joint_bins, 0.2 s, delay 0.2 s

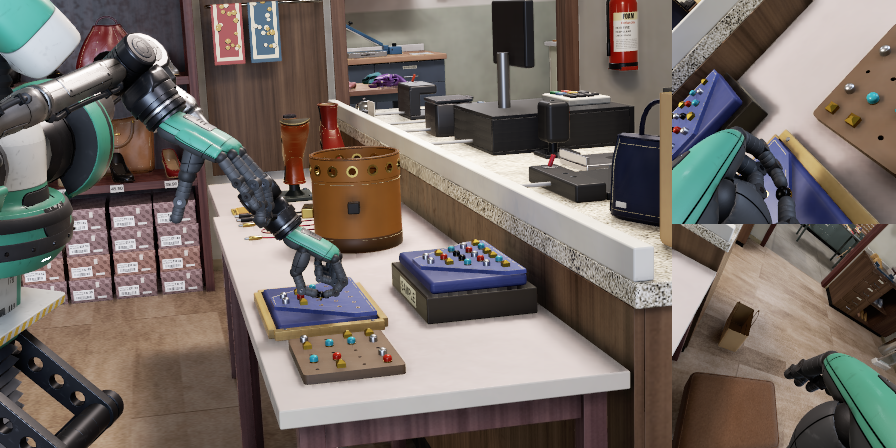R joints 120 58 -85 134 -101 90 -104, 409 -125 330, 0 0 -100, 100 0 0, 96, tips 15 -12 123, 21 106 124, 4 106 125, -13 107 122, -28 104 102. L joints -6 114 -28 114 41 -14 75, 427 442 57, 0 -2 -100, -100 -7 1, 2, tips 18 -34 106, 19 -58 108, 6 -44 63, -10 -41 57, -22 -41 52. Torso joints 238. Camera 790 -1491 590, -16 97 -20, 99 16 -6

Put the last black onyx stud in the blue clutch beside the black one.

128 128 128 128 128 128 128 255 128 128 128 128 128 128 128 128 128 128 128 128 128 128 128 135 123 118 119 129 124 134 0 128 128 128 128 128 128 128 128 128 128 128 128 128 128 128 128
